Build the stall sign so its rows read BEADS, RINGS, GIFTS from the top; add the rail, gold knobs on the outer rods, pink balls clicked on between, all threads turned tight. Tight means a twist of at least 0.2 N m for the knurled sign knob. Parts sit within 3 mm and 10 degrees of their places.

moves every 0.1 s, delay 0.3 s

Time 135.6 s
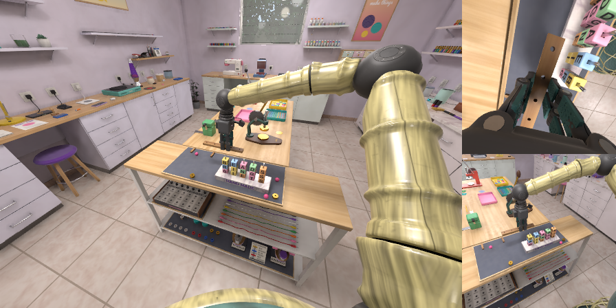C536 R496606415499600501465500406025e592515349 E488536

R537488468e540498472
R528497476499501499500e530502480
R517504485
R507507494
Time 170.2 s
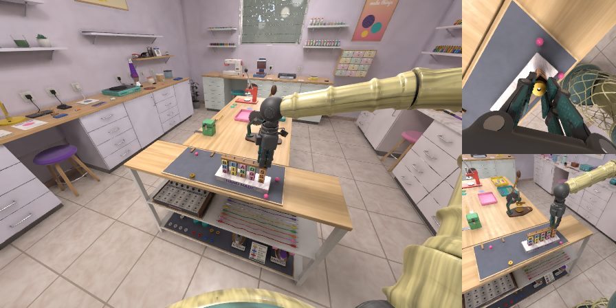C536 R535605380500600500495500400021e634515320 E488536

R499500499500555499500e485478494
R499500499500556499500
R500500499500556500500e482476492
R500500499500555500500
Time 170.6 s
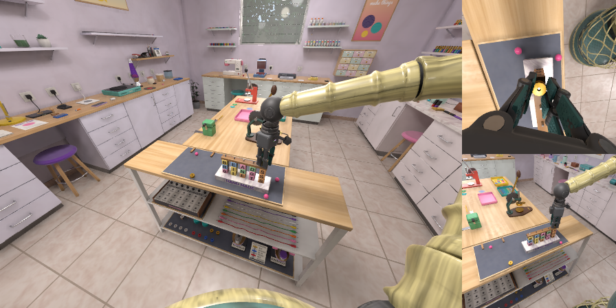C536 R535605380500600500424500435021e630507318 E488536

R500500499500555499500e476473491
R499500499500555499500
R499500499500556499500e469471490
R499500499500556499500
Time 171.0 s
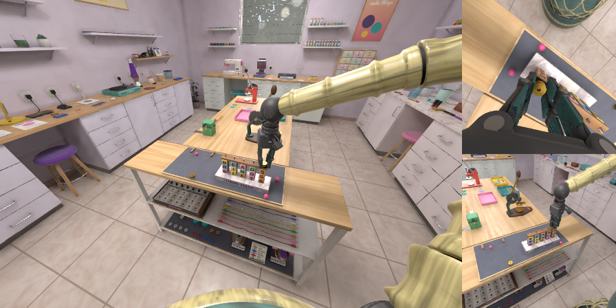C536 R536605380499600500401499512021e622496314 E488536

R499500499499555499500e463471490
R500500499499554499500
R500500499500544499500e465477491
R499500499500532499500
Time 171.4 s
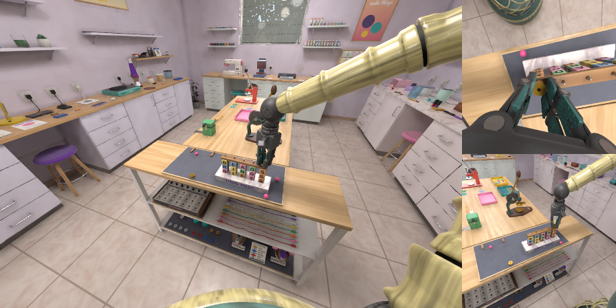C536 R536605380500600500434499575021e610484310 E488536

R500500499500520499500
R499500499500511499512
hold
hold
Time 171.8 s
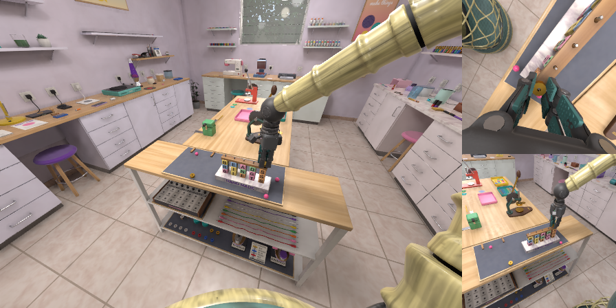C536 R536605380499600500504500600021e596474306 E488536

R500500500
hold
hold
R500500500500489500500e513507504
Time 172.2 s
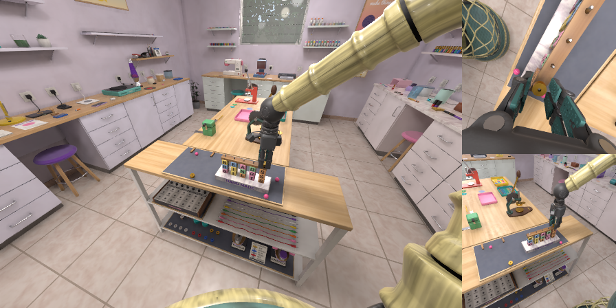C536 R536605380500600500514500599033e592473305 E488536

R500500500499475500500
R501501500499462500500e532520509
R500500500500452501500
R499500500500448501500e538528511
R500500500500448500500e535529512
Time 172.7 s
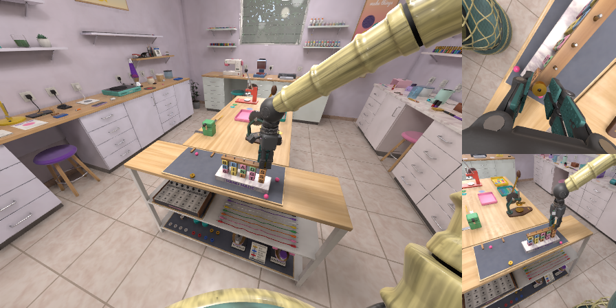C536 R536605380500600500497500600033e597475307 E488536

R500500500500448500500
R499500500500447500500e528528510
R499499499500447500500
R500500500499447500500e524528510
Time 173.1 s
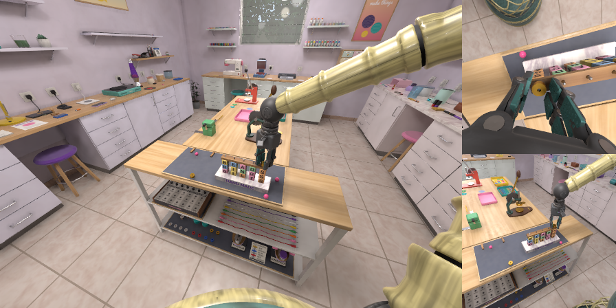C536 R536605380500600500429500571033e613487311 E488536

R499500500499447500500
R499500500500447501500e519525508
R499500500500447501500
R500500499500447500500e515523507
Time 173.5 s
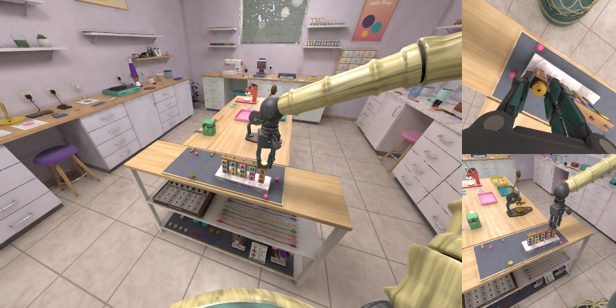C536 R536605380500600500400500500033e624498316 E488536

R500500500500447500500
R500500500500448500500e511520506
R499500500500447500500
R499500500500447500500e509518506
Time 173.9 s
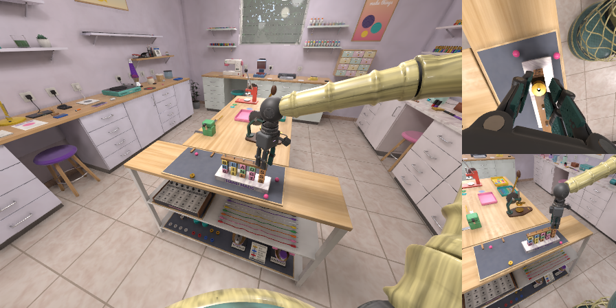C536 R535605380500600500431500428033e631509319 E488536

R499500500500447500500
R500500499499447500500e509517504
R500500499499447500500
R500500500500447500500
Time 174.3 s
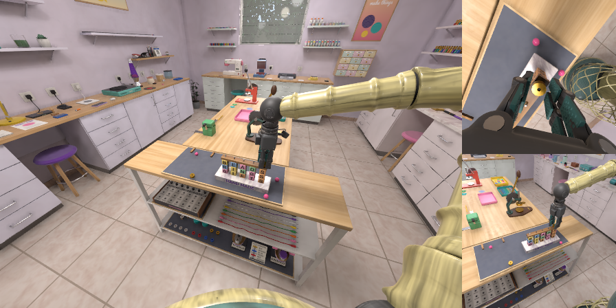C536 R535605380500600500503500400033e635517321 E488536

R499500500500447501500e506514504
R499500499500447501500
R500500500500447500500e505514504
R500499500500449500500
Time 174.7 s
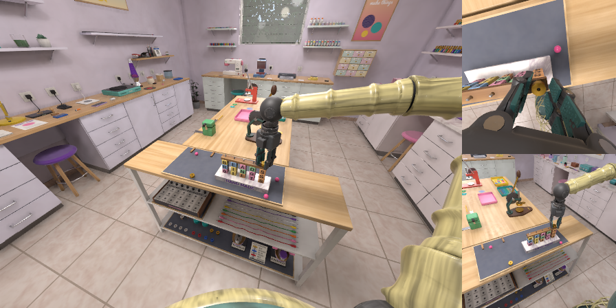C536 R536605380500600500573500432033e638523323 E488536

R499500500500458500500
R499500500500468500500
R499500500500480500500e501506502
R499500500500490500500
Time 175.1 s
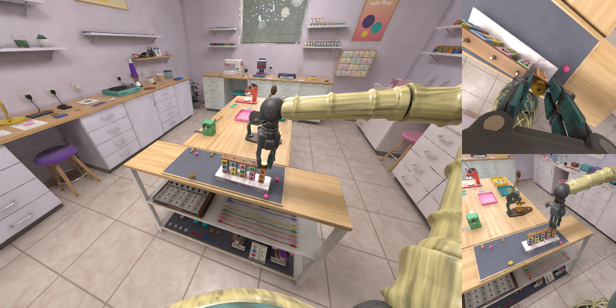C536 R536605380500600500600500503033e640529324 E488536

R500500499500496500500
hold
hold
R500500500500500500467
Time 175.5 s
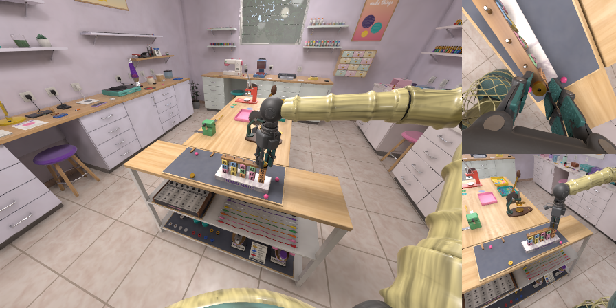C536 R535605380500600500593500536033e641531325 E488536

hold
hold
hold
R499499500500502500500
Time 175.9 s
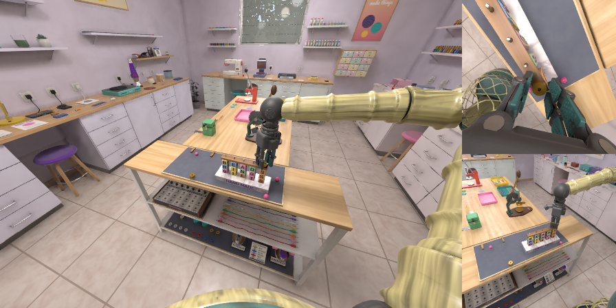C536 R536605380500600500593500537030e641531325 E488536

R499499500500512500500
R499499500500524500500
R499499500500536500500e498493498
R499499500500546500500
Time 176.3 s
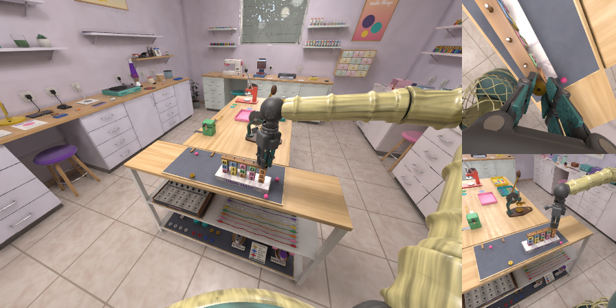C536 R536605380500600500593500536021e641531325 E488536

R500499500500551500500e496490497
R500499500500551499500
R500499500500551499500e495488497
R500499500500552499500
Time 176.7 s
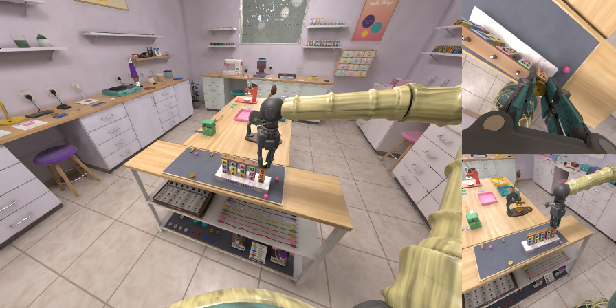C536 R535605380500600500599500486021e639527324 E488536

R500499500500552499500e494486497
R500499500500553499500
R500499499500553499500e492484496
R500499499500554499500
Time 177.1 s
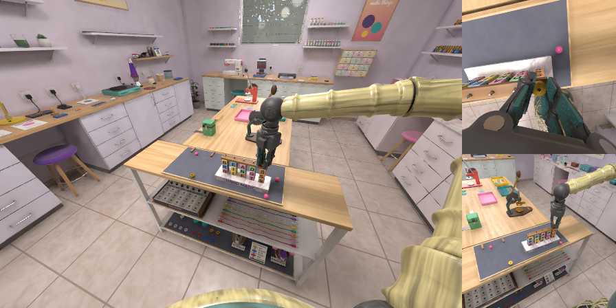C536 R536605380500600500569500427021e638522323 E488536

R500499499500554499500e490482495
R500499499500554499500
R500499499500554499500e488480495
R500499499500554499500
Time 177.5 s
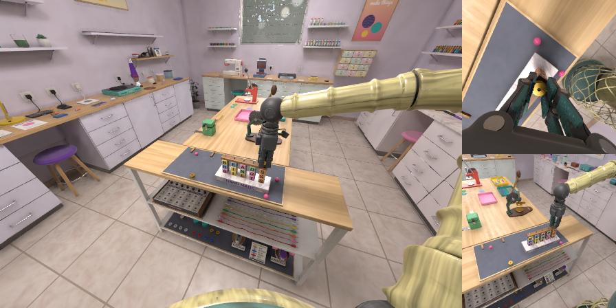C536 R536605380500600500496500400021e635515321 E488536

R500499499500554499500e485477494
R500499499500554499500
R500500499500554499500e481475492
R500500499500554499500
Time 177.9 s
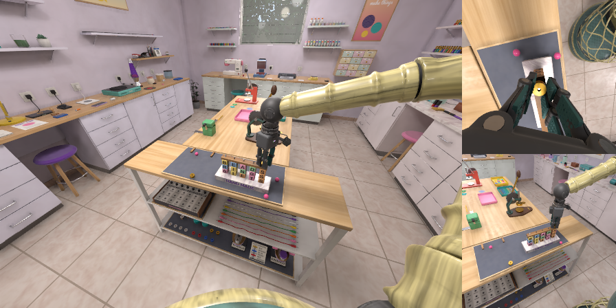C536 R535605380500600500419500442021e630507318 E488536

R500500499500554499500e477473491
R499500499500554499500
R499500499499551499500e473473491
R499500499499545499500
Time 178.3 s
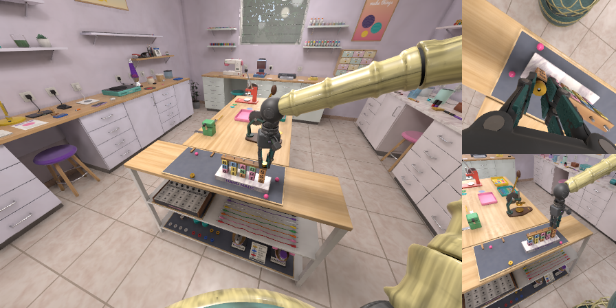C536 R536605380500600500400500508021e622497315 E488536

R499500499500539499500e476479493
R499500499500532499500
R500500499500526500500
R500500499500523500500
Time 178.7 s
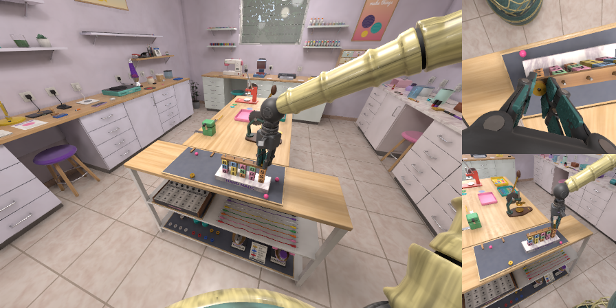C536 R536605380499600500440500580021e611486311 E488536

R499500499500518499500e486491496
R499500499499515499500
R499500499499511500500
R500500499500508500500
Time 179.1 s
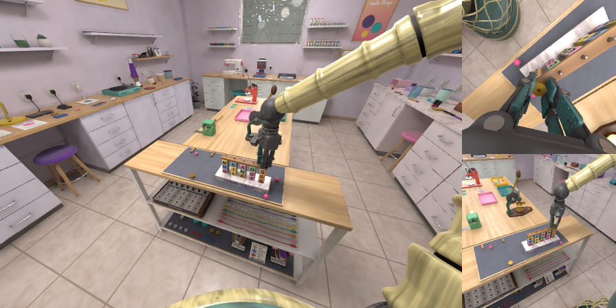C536 R536606380499600500477499597021e604479308 E488536

R500500499500506500500
hold
hold
R499500499500501500513
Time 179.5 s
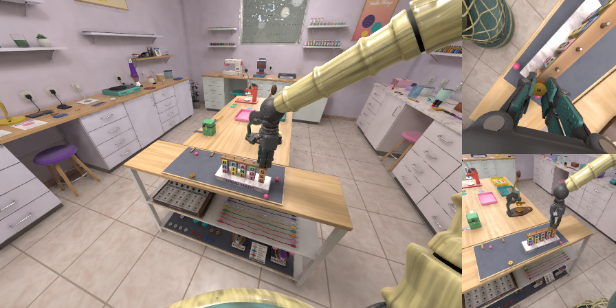C536 R536605380500600500492500600021e600477308 E488536

hold
R500499500
hold
hold
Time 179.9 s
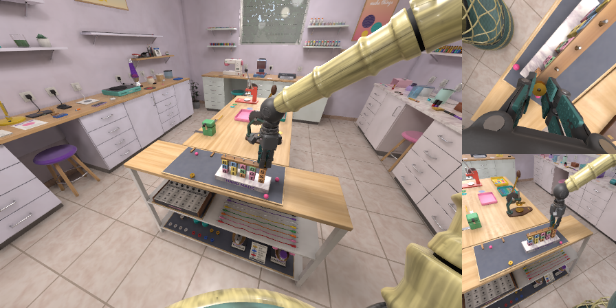C536 R536605380500600500494500600028e600477307 E488536

hold
R499491500500499500504
R496483500500498500500
R484480502500492500500e499499501
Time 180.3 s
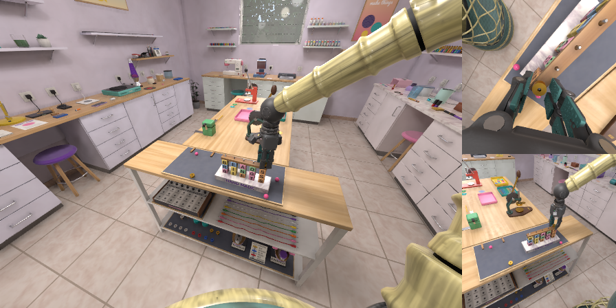C536 R536605380500600500495500600034e600477307 E488536

R470485505499486500500e492503511
R459491508499484500500e482504519
R452495508500484500500e475504523
R448497507500484500500e472505525
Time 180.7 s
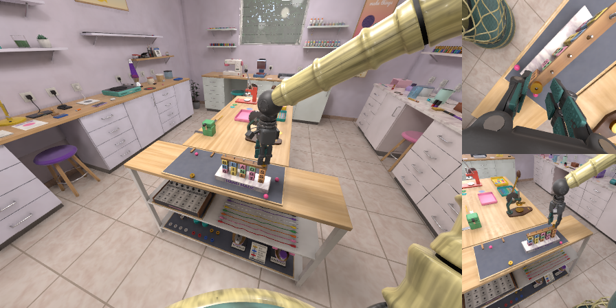C536 R531599381500600500486500599038e600476306 E488536

R448500508500485500500e470507525
R449503509500486501500e469508525
R449505509500486501500e468509525
R449506508500486501500e467511525
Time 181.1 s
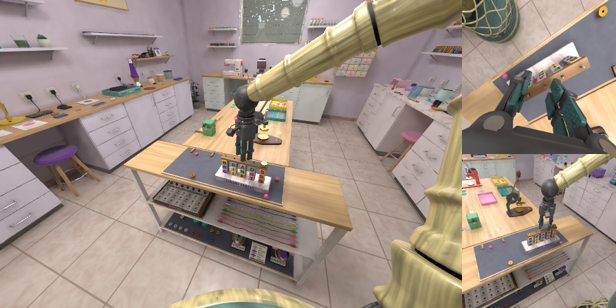C536 R511597384501600500463501593038e590478315 E488536

R450509508500486501500e466513524
R451511508501486501500e466515523
R451513508501486501500e465517523
R451517509500486501500e464519524
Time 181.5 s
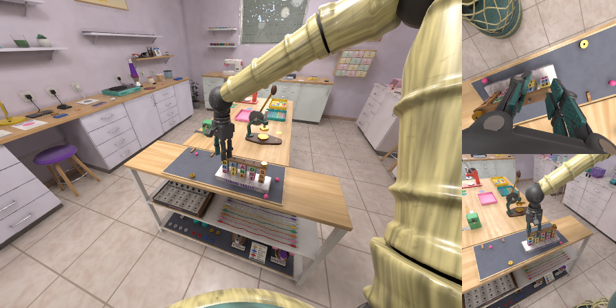C536 R491598388501600499446501584038e575482326 E488536

R453521509500486501500e464521524
R457526508501486501500e465523522
R460530506501486501500e467525521
R469535505501488500500e472526520
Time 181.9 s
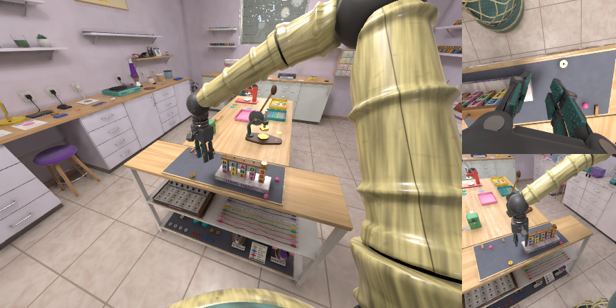C536 R470604392500600499430501571038e559489337 E488536

R477537504500490500500
R488531502500493501500
R495521501501495501500
R499511500
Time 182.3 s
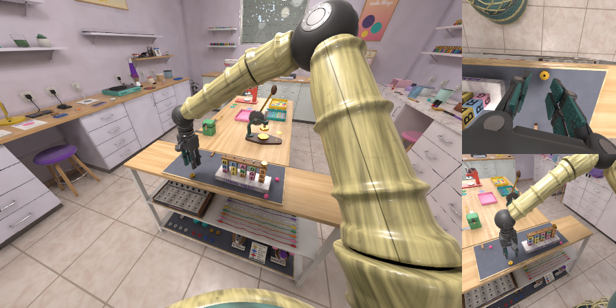C536 R452619395501600500416501554038e545499346 E488536

R500504500
hold
hold
hold
